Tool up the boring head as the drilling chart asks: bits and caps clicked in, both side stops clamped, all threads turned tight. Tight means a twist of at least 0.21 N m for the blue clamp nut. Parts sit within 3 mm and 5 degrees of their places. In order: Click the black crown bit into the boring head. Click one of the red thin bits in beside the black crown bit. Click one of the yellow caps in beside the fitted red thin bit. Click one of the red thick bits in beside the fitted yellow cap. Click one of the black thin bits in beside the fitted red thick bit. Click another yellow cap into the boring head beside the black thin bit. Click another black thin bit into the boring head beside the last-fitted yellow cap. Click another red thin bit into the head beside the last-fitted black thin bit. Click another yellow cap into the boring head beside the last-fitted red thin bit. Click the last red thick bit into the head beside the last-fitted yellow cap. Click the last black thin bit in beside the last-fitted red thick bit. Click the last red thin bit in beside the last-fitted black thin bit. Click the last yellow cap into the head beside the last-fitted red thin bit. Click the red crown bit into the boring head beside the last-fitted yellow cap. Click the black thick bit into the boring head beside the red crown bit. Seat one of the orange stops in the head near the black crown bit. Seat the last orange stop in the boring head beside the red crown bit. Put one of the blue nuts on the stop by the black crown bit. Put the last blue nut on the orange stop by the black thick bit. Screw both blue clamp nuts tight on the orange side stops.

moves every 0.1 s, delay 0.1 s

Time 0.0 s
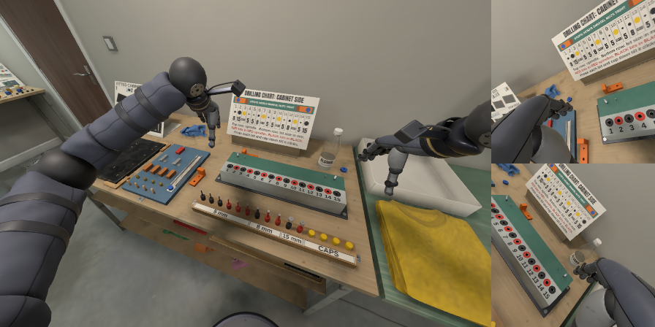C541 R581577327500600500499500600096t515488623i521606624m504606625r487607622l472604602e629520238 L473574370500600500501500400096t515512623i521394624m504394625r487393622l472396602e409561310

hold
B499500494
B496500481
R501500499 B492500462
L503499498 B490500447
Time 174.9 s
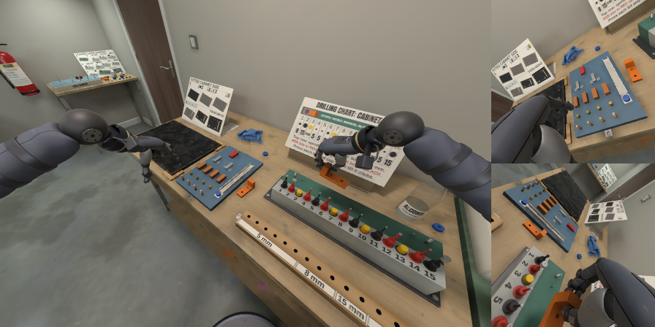C541 R565594351515598515429500570012t515531624i523559625m506559625r490543556l478542551e628572274 L430594350500600500459500409096t515512623i524394624m506394625r490460567l478461559e368562269

hold
hold
B500500497
B500500488
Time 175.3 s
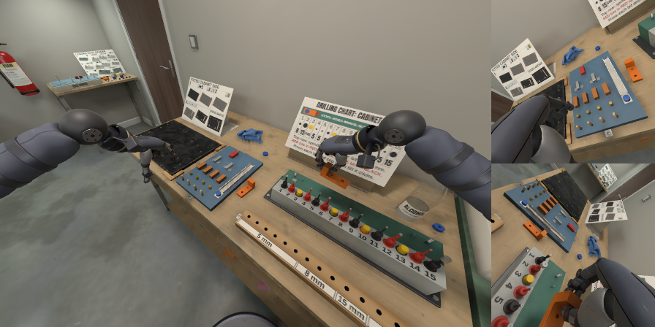C541 R565594351515598515428500570012t515531624i523559625m506559625r490543556l478542551e628572273 L430594350500600500459500409096t515512623i524394624m506394625r490460567l478461559e368562269

B500500473
R502499500 L502500500 B500500458
R503500499 B500500446
R503500499 L502499500 B500500436
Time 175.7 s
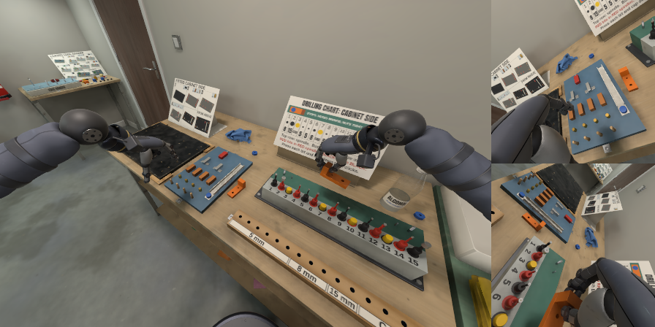C541 R566594351515598515428500570012t515531624i523559625m506559625r490543556l478542551e627572276 L431594350501600500459500409096t515512623i524394624m506394625r490460567l478461559e367562266

L501499500 B500500430
R500499499 B500500426
R500499499 L500500500 B501500426
Rt501522492 B501500428
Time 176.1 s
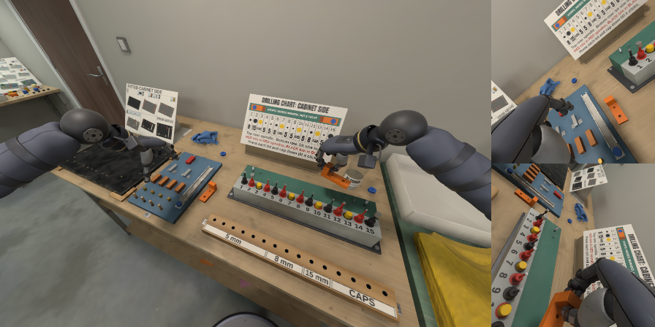C541 R566594351515598515428500570012t515531624i523559625m506559625r490543556l478542551e626572276 L431594350500600500459500409096t515512623i524394624m506394625r490460567l478461559e367562266

B501500435
B501500444
B501500456
R498499500 B500500468
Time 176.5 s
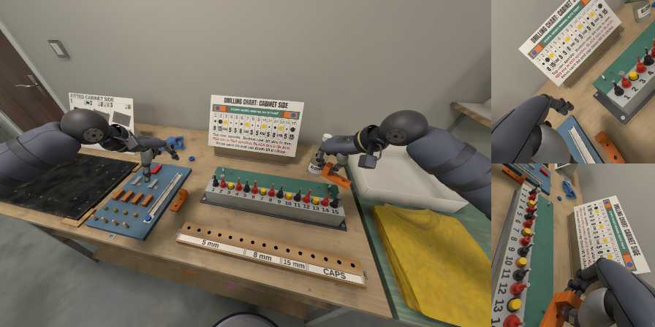C541 R566594351514598515428500570012t515531624i523559625m506559625r490543556l478542551e627572275 L431594350500600500459500409096t515512623i524394624m506394625r490460567l478461559e367562267

L498500499 B500500484
R498499500
L498500499
hold
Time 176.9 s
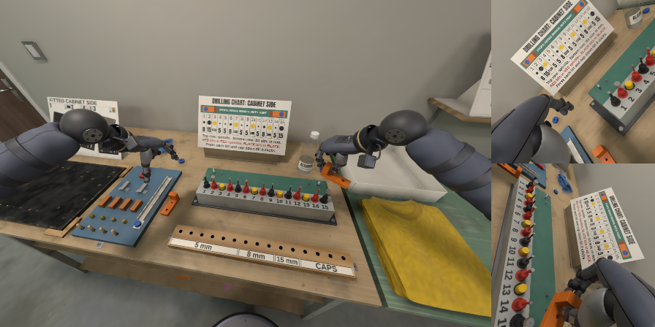C541 R565594351514598515428500570012t515531624i523559625m506559625r490543556l478542551e628572273 L430594350500600500459500409096t515512623i524394624m506394625r490460567l478461559e368562269

hold
hold
hold
hold
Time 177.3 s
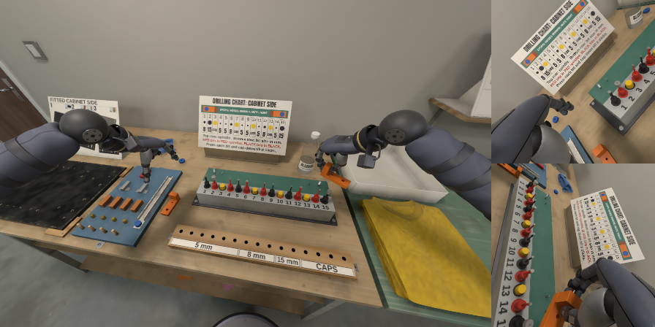C541 R565594351514598515428500570012t515531624i523559625m506559625r490543556l478542551e628572273 L430594350500600500459500409096t515512623i524394624m506394625r490460567l478461559e368562269

L499502500t500499500i500502501m500501500
L498511502500498500500t500491501i500512501m500509500
L496522505500496500500t500488501i500514501m500512500
L493533508500494500500t500485501i500512500m500512500
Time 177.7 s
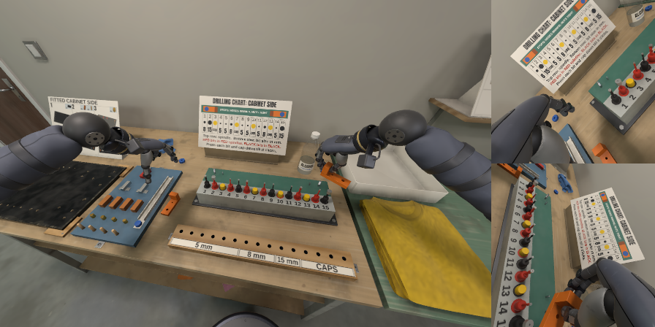C541 R565594351514598515428500570012t515531624i523559625m506559625r490543556l478542551e628572273 L430597350500600500461500408091t515507624i524403626m506399625r490460567l478461559e368563269

L491541510500493500500t500487500i500510500m500512500
L491544511500492500500t500487500i500512500m500512500
L492542510500493500500t500486500i500511500m500512500
L494534508501494500500t500488500i500511500m500512500
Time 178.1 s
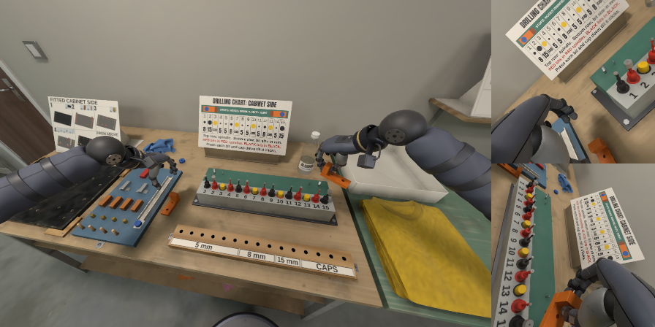C541 R565594351515598515428500570012t515531624i523559625m506559625r490543556l478542551e628572273 L426614355500600499470499404059t515490624i524417626m506415625r490460567l478461559e368567269

L496524506501496500500t500496500i500505500m500510500
L498512503t500498500i500505500m500505500
L499504500500499500500t500498500m500503500
Lt500494499i500505499m500503499r500500499
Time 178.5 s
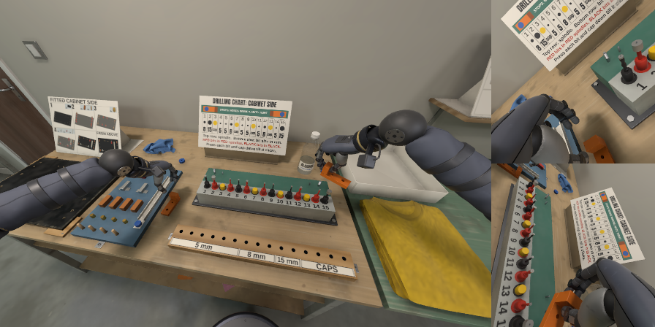C541 R565594351515598515428500570012t515531624i523559625m506559625r490543556l478542551e628572273 L425623357501600500475500403042t515482624i524426626m506425625r490460567l478461559e369571269

Lt500498500i500501500m500501500
L500501500
L500511501500501500500
L499523501i500499500
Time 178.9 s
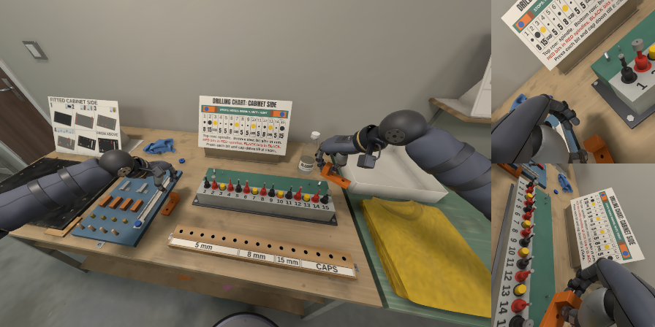C541 R565594351514598515428500570012t515531624i523559625m506559625r490543556l478542551e628572273 L425625357500600500475500403038t515480624i524427626m506427625r490460566l478461559e369572270

L499529500500501500500e502506501
L500529500
L501525500
L500521500
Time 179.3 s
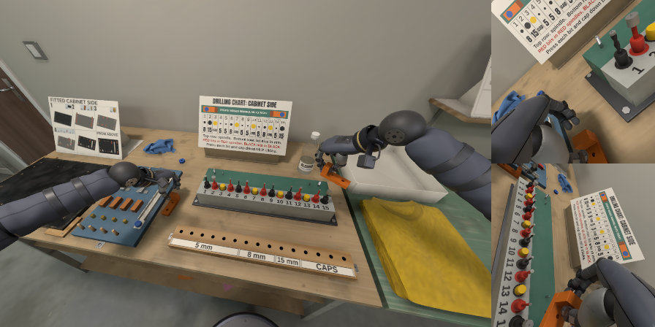C541 R565594351515598515428500570012t515531624i523559625m506559625r490543556l478542551e628572273 L425636357500600500474500403038t515480624i524427625m506427625r490460566l478461559e370574270

L499512500
hold
hold
hold
hold
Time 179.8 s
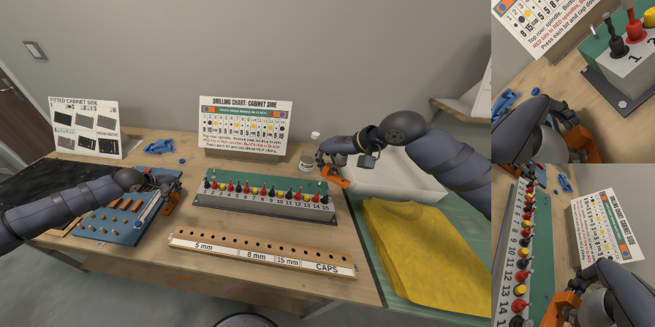C541 R565594351515598515428500570012t515531624i523559625m506559625r490543556l478542551e628572273 L424640357500600500474500403038t515480624i524427625m506427625r490460566l478461559e371576270

Lt500496500i500505500m500504500
Lt500495500m500505500
Lt500495500i500505500m500505500
Lt500496500i500506500m500505500
Lt500496500i500505500m500505500
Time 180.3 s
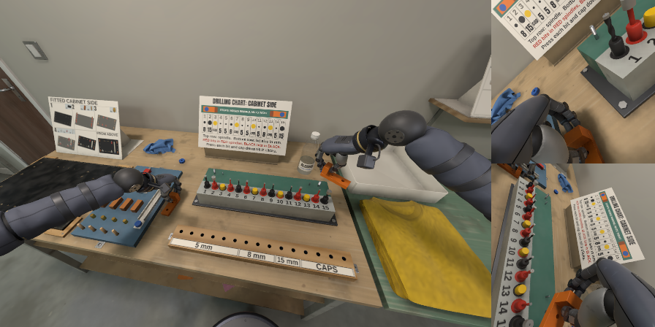C541 R565594351515598515428500570012t515531624i523559625m506559625r490543556l478542551e628572273 L424640357500600500474500403029t515476624i524431626m506431625r490460566l478461559e371576270

Lt500496500i500506500m500505500
Lt500495500i500506500m500505500
Lt500495500i500506500m500505500
Lt500496500i500501500m500505500
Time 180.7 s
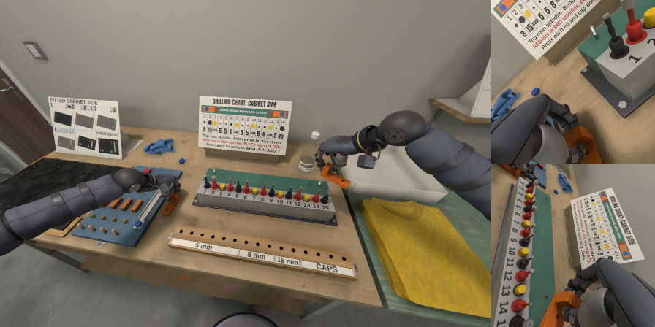C541 R565594351514598515428500570012t515531624i523559625m506559625r490543556l478542551e628572273 L424640357500600500474500403018t515471624i524438626m506437626r490460566l478461559e371576270

Lt499500500m500503500
Lt501491497i499506498m500504498r500500499l501500499
Lt502481494i498511497m499508496r500500497l501500497
R499501501500498500500 L501498500500501500500t503475490i498514495m499511494
R495507507500489500500 L504484501500504500500r500500497l501500497
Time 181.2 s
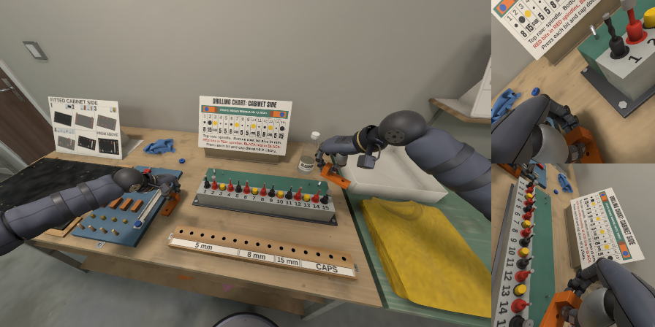C541 R565594351514598515428500570012t515531624i523559625m506559625r490543556l478542551e628572273 L424640357500600500474500403013t515469624i524441626m506440625r490460565l479461558e371576270

R491514513500479500500 L510468503500508500500t502475491m500511495r500500497l501499498
R489519517499473500500 L524458509500517500500t502476491l501499498
R489520518499472500500 L538455513500528500500r500500497l500500498
R489522519500472501500 L544454515500533500500
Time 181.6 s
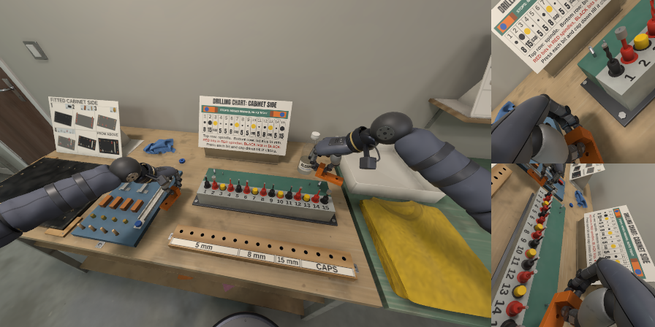C541 R562600356510598517413501549012t515531624i523559625m506559625r490543556l478542551e624575278 L429629359500600500461500408012t515468624i524441625m507441625r490460561l479460555e372574273

R489523517500473501500 L545456515500534500500t503475491r500499497l500500498
R492523511500482500500 L547463515500536500500
R497521505500491499500 L548471516500537500500e539493544
R500513501 L549482516500537500500r500499498l500499499e546494544
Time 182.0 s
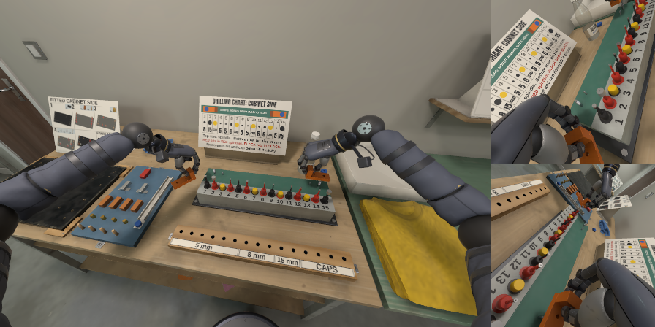C541 R557609363503598519401500515012t515531624i523559625m506559625r490543556l478542551e617581286 L449611365500600500422500438012t515468624i524441625m507441625r490459558l479460553e382571289

L549490516501537500500
L549498516501538500500
L546502515501536500500
L534513510500526500500r499499499l500499499
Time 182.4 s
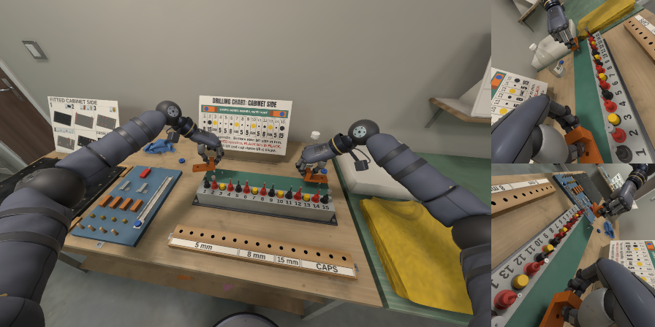C541 R557612363503598519401500513012t515531624i523559625m506559625r490543556l478542551e616582287 L469606373500600500401500489012t515468624i524441625m507441625r490458557l478459552e404569307

Rt500523492m500491496 L520520506500515500500
L507515503501507500500
L501505501501502500500
hold
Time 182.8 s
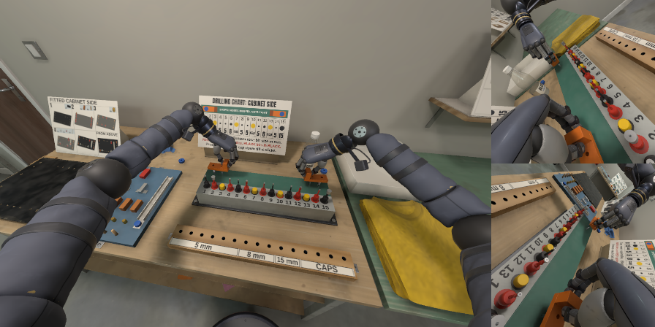C541 R557612363503598519401500513012t514531624i523559625m507559625r490543556l478542551e616582286 L480612376500600500401500516012t515468624i524441625m507441625r489458556l478458551e421570313

hold
R501500499502504501500 L500499499499498500500
R500501498503507502500 L500500500499496500500
R500502497502505502500t503523492i498490496 L500501500
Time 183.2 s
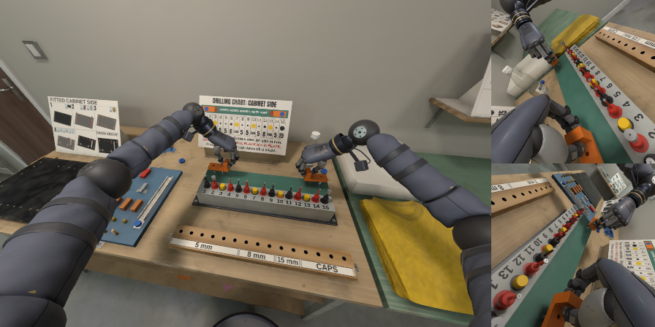C541 R557612363503598520401500515012t514531624i523558625m507559625r490543556l478542551e616582286 L480612376500600499401500515012t515468624i524441625m507441625r489458556l478458551e421570313

R500503498 L500502499
R500504500 L500504499
R500505500 L500505500t504475491r500499500
L500503500
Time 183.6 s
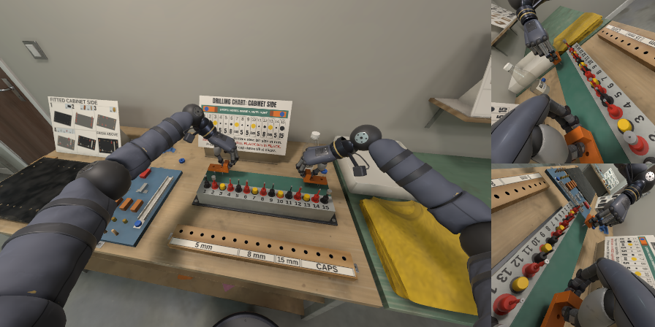C541 R557614363502598522402498519012t514532624i523559625m507559625r490543556l478542551e618583283 L480614376500600499401501513012t515468624i524441625m507441625r489458556l478458551e421571313

R500501499
hold
hold
R500503500 L500504500
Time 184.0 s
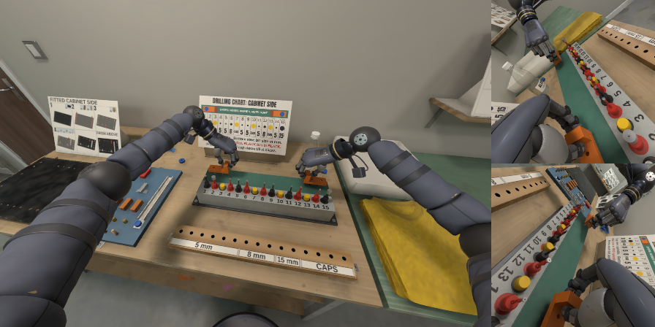C541 R557615363502598522402498519012t514532624i523559625m507559625r490543556l478542551e618583283 L480614376500600499401501513012t515468624i524441625m507441625r490457556l478458551e421572313

R500507500 L500507500
R499508500 L500509500
R499507500 L500508500
R500508499 L499508499
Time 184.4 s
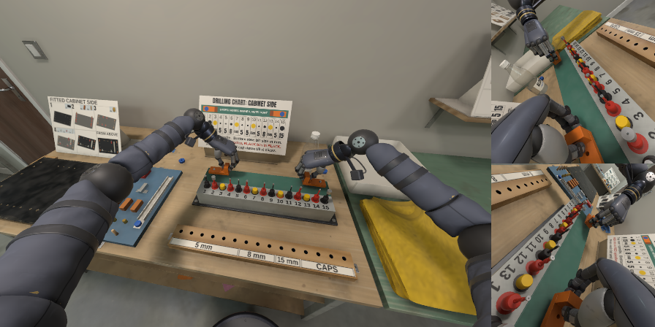C541 R557618363502598522402498519012t514532624i523559625m507559625r490543556l478542551e618584283 L480618376500600499401500513012t515468624i524441625m507441625r490457556l478458551e421573313

R500508499 L499507499
R500506499 L500505500
R500504500 L500503500
L500502499
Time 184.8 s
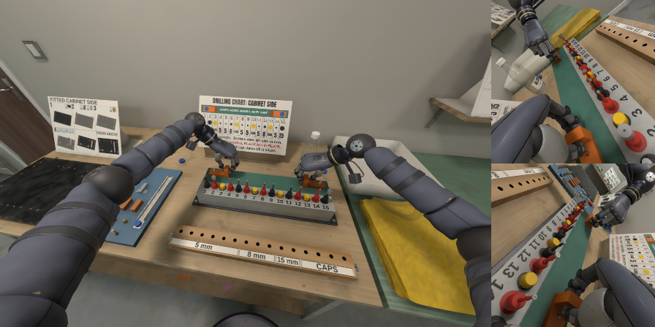C541 R557621363502598522402498519012t514532624i523559625m507560625r490543556l478542551e618585282 L480620376500600499401501513012t515468624i524441625m507441625r490457556l478458551e422574313

hold
hold
Rt504522491i499489496m499489495
Rt503517494i499492497m499492496 Lt503481494i498510497m499509496
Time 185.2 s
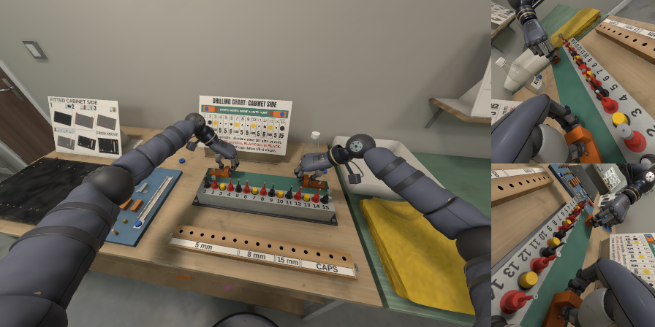C541 R557621363502598522402498519012t515532624i523559625m507560625r490543556l478542551e617586282 L480621376500600499401500513012t515468624i524441625m507440625r490457556l478458551e422575313

Rt501506498i500497499m500497499 Lt501493498i499503499m500503499
Rt500499500i499501500m500501500 Lt500501500i500499500m500499500
Rt500498500i499502500m500502500 Lt500502500i500498500m500498500
Rt500497500i499503500m500503500 Lt500503500i500497500m500497500
Rt500496500i500504500m500504500 Lt500504500i500496500m500496500
Rt500489500i501512500m500512500r500498504l501498502 Lt500511500i500488500m500489500r500502503l500501504
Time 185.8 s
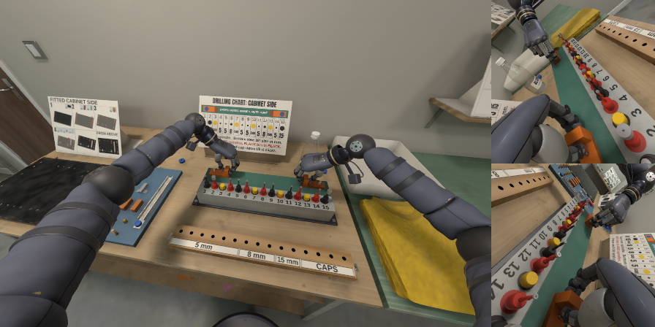C541 R557621363502598522402498519018t514529624i522562625m507562625r490543556l478542551e617586282 L480621376500600499401500513017t515471624i524439626m507438626r490457556l478458551e422575313

Rt500487500i501515500m500515500r500499503l501497503 Lt500513500i500484500m500485500r500501503l500501503
Rm499512500r500498507l500498506 Lr500502507l501502506
Rt501495500r500500504 Lm499494500r500500504l501500503
Ri500502500r500499503 Lr500500503l500500503
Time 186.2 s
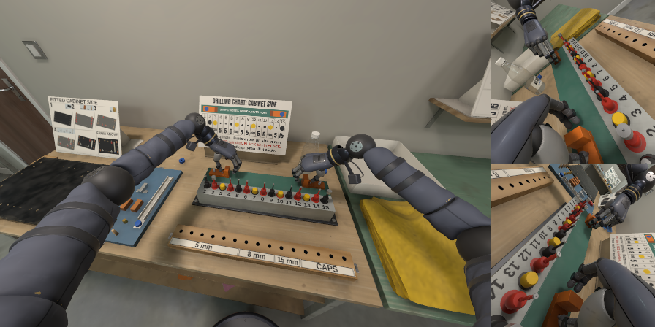C541 R557621363502598522402498519044t514517624i523576625m507577625r490541560l479539555e617586282 L480621376500600499401500513045t515483625i524423626m507424626r490459560l478460554e422575313

Rr500500502l501500502 Lr500500502l500500502
Rr500500502 Lr500500502
Rr500500502l500500502 Lr500500502
R499497500r500500502l500500501 L500497500l501500501
R500484500 L499484500500498499500r500501501e494489501
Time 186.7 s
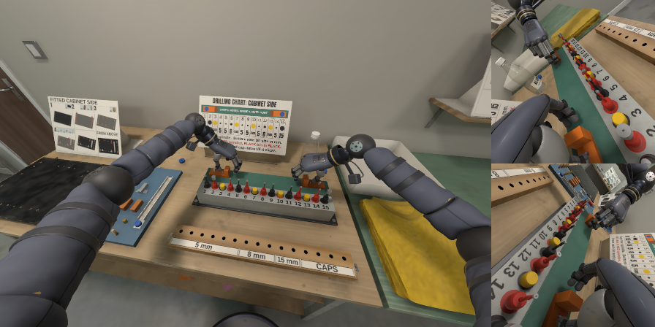C541 R557621363502598522402498519048t515515624i523578625m506579625r490541565l479539559e617586282 L480621376500600499401500513048t515485624i524421626m506422626r490459565l478460558e422575313

R502470502500502500500r500499501 L494471499500495499500r500501501e486486499
R512459510498509501500 L479470497500484500500l500501501e465488490
R520455519497516501500 L465477494500472500500e447495480
R526454526496521501500 L458481493500466500500e442494473
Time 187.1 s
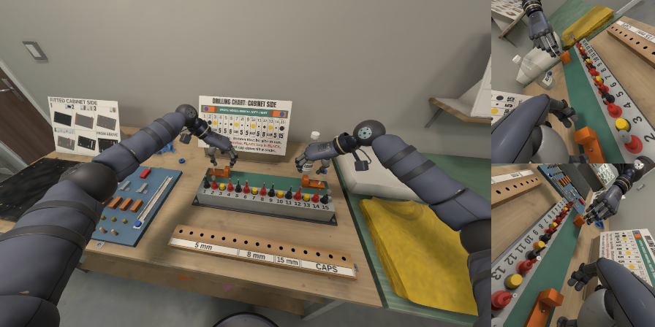C541 R561608366503598520404497528048t515515624i523578625m506579625r490540566l479539559e617582284 L474611375500600499400500496048t515485624i524421626m506422626r490460566l479461559e414571311

R527455528495523501500 L457484492500464500500
R531458530495524502500 L459485493500464500500
R534463531496526503500 L459486493500465500500
R538473535496529503500e490477516 L459485493499465500500
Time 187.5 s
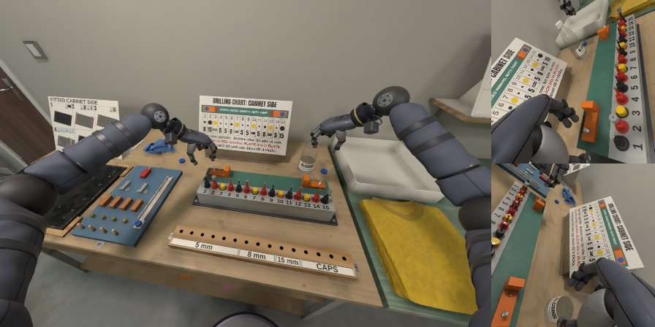C541 R573590378505599511419498558048t515515624i523578625m506579625r490540566l479539559e615572291 L456604372501600500416501446048t515485624i524421626m506422626r490460566l478461560e392568299

R541484538495531504500e487480516 L458485493499465500500
R541500538496531504500e486486516 L459485493500464500500
R538516536496529504500 L459487493500465500500
R528533526498521502500 L463487494500468500500
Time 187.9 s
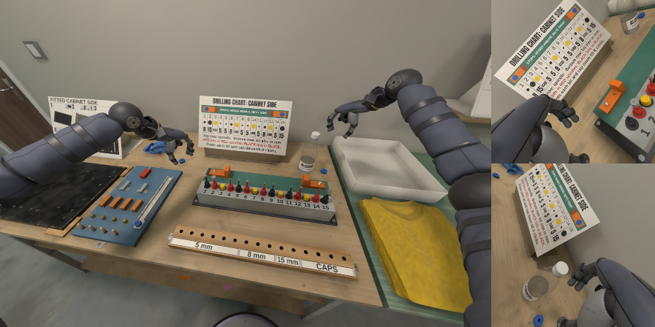C541 R590585393502600502452499588048t515515624i523578625m506579625r490540566l479539559e610564298 L439598369500600501454501411048t515485624i524421626m506422626r490460566l478461560e379563287

R516546515499512501500 L469488496499473500500
R508554506500505500500 L482493498499484500500
R503554502 L494497499
R501554500
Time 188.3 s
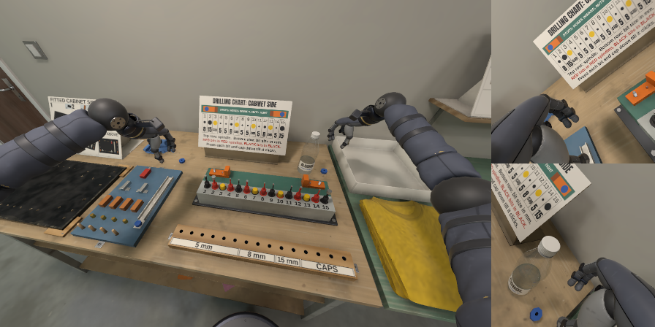C541 R596604399499600499467500594048t515515624i523578625m506579625r490540566l479539559e606569300 L428594367501600500484500401048t515485624i524421626m506422626r490460566l478461560e374560281

R499551500
R499543500
R500532500
R500518499
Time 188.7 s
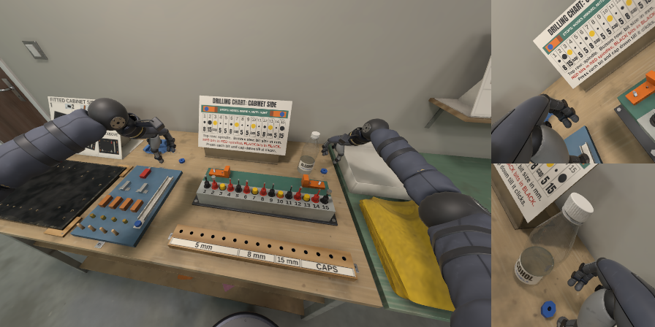C541 R596624399500600500467500594048t515515624i523578625m506579625r490540566l479539559e605579298 L428594367501600500484500401048t515485624i524421626m506422626r490460566l478461560e374560281

R500506499
Re502497499
hold
hold
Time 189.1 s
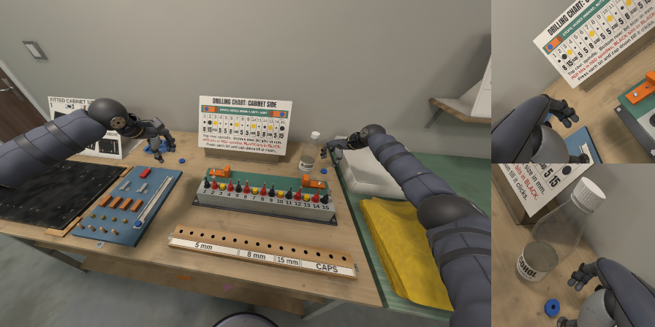C541 R596627399500600500467500594048t515515624i523578625m506579625r490540566l479539559e605581298 L428594367501600500483500401048t515485624i524421626m506422626r490460566l478461560e374560281

R500513500500508500500
R500525500500514500500
R500530500500512500500
R499528500500507500500
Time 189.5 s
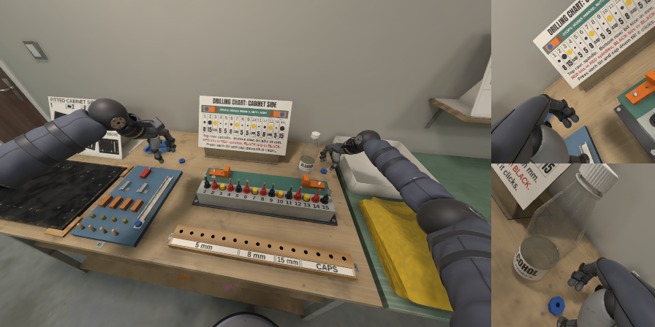C541 R596634399500600500479500598048t515515624i523578625m506579625r490540566l479539559e605583297 L428594367501600500483500401048t515485624i524421626m506422626r490460566l478461560e374560281

R499525500
R500521500
R500512500
hold
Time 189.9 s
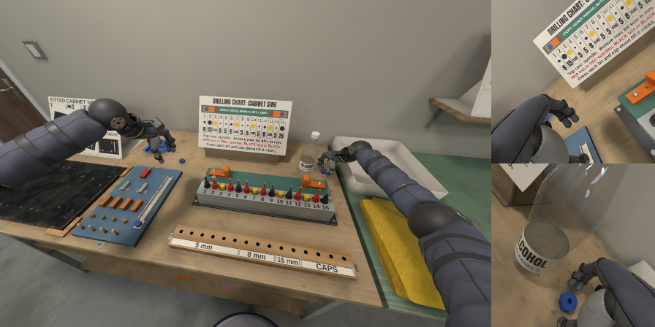C541 R596644399500600500483500598048t515515624i523578625m506579625r490540566l479539559e603587296 L428594367501600500483500401048t515485624i524421626m506422626r490460566l478461560e374560281

hold
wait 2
Rt500504501i500496500m500496500
Rt500505501i500495500m500495500
R500500500i500495500m500495500
